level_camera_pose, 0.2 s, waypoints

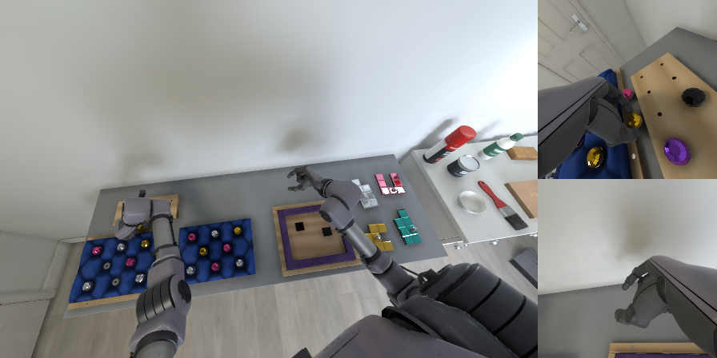R 87 650 315, -74 67 1, 11 11 99, 22, tips 15 21 125, 23 72 126, 5 43 74, -11 40 66, -27 38 59. L -530 769 167, 0 100 -1, 96 0 27, 17, tips 15 -25 125, 22 -69 126, 5 -43 74, -11 -40 66, -27 -38 60. Base. Camera 802, 0 89 45, 100 0 0
R522663329426567501511511599022t500500500i500500500m500500500r500500500l500500500 L367692292500600499596500527017t500500500i500500500m500500500r500500500l500500500 B500500500

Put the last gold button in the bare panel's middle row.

Rm500500499r500500499 L367693292500600500596500527010t500495500i499505500
